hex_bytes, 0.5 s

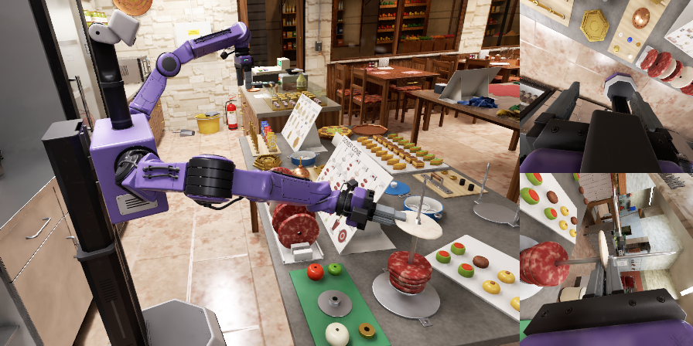R 321 456 668, 92 16 -37, 15 -99 -6, 8. L -83 236 1466, 0 100 0, 39 0 -92, 94. Base. Camera 693, -2 42 91, 100 6 0

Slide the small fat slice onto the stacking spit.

8023F689A77D802800FFF800800800800800800000800800800
